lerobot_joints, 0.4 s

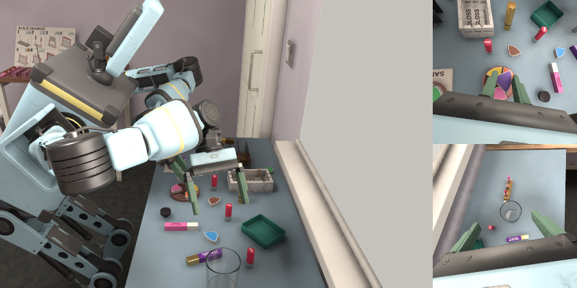R joints 161 58 -116 116 -106 108 116, 506 -418 981, 24 -60 -76, -93 -36 0, 110. L joints 139 -1 -102 120 -119 83 110, 408 -92 858, 58 -17 -80, -28 -96 0, 31. Torso joints 298. Base. Camera 457 -1061 1450, 4 90 -44, 100 -3 4
{"right_j1.pos": 160.8, "right_j2.pos": 58.2, "right_j3.pos": -115.5, "right_j4.pos": 115.6, "right_j5.pos": -105.9, "right_j6.pos": 108.0, "right_j7.pos": 116.2, "right_grip.pos": 100, "left_j1.pos": 139.2, "left_j2.pos": -1.4, "left_j3.pos": -101.6, "left_j4.pos": 120.1, "left_j5.pos": -118.7, "left_j6.pos": 83.4, "left_j7.pos": 110.5, "left_grip.pos": 28, "t1.pos": 297.9, "forward.pos": 0.0, "left.pos": 0.0, "turn_left.pos": 0.0}

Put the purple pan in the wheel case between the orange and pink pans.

{"right_j1.pos": 160.6, "right_j2.pos": 58.2, "right_j3.pos": -115.6, "right_j4.pos": 115.6, "right_j5.pos": -105.9, "right_j6.pos": 107.9, "right_j7.pos": 116.3, "right_grip.pos": 100, "left_j1.pos": 136.7, "left_j2.pos": -0.5, "left_j3.pos": -105.9, "left_j4.pos": 122.2, "left_j5.pos": -126.1, "left_j6.pos": 73.1, "left_j7.pos": 101.1, "left_grip.pos": 25, "t1.pos": 298.7, "forward.pos": 0.0, "left.pos": -0.1, "turn_left.pos": 0.0}
